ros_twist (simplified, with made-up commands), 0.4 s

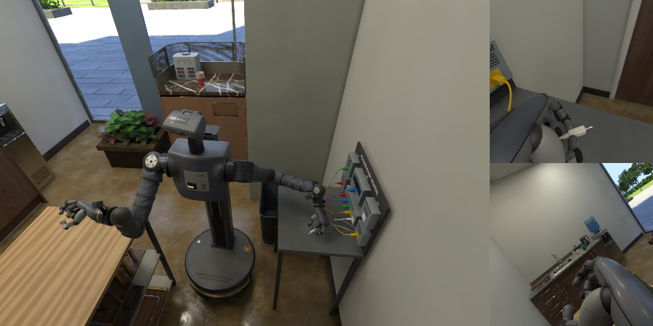R 505 -374 449, 63 -76 -16, -73 -65 23, 17, tips 17 24 106, 17 69 107, 6 43 74, -10 41 66, -21 39 60. L 118 598 38, 35 -38 -85, -73 -69 0, 1, tips 18 -34 106, 19 -56 108, 6 -44 67, -10 -40 60, -22 -40 54. Base. Camera 932 411 1142, -76 -16 -63, -18 98 -3

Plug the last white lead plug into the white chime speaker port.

right_twist: {linear: {x: 0.000, y: 0.000, z: 0.000}, angular: {x: 0.00, y: 0.00, z: 0.00}}
right_gripper: {position: 0.017}
right_thumb: {thumb_x: 0.000, thumb_y: 0.000, thumb_z: 0.000}
right_index: {index_x: 0.000, index_y: 0.000, index_z: 0.000}
right_middle: {middle_x: 0.000, middle_y: 0.000, middle_z: 0.000}
right_ring: {ring_x: 0.000, ring_y: 0.000, ring_z: 0.000}
right_little: {little_x: 0.000, little_y: 0.000, little_z: 0.000}
left_twist: {linear: {x: 0.005, y: 0.059, z: 0.071}, angular: {x: 0.00, y: -0.01, z: 1.00}}
left_gripper: {position: 0.000}
left_thumb: {thumb_x: -0.002, thumb_y: -0.001, thumb_z: 0.000}
left_index: {index_x: 0.000, index_y: 0.000, index_z: 0.000}
left_middle: {middle_x: 0.000, middle_y: -0.003, middle_z: -0.010}
left_ring: {ring_x: 0.000, ring_y: -0.003, ring_z: -0.006}
left_little: {little_x: -0.001, little_y: -0.003, little_z: -0.006}
cmd_vel: {linear: {x: 0.000, y: 0.000}, angular: {z: 0.000}}
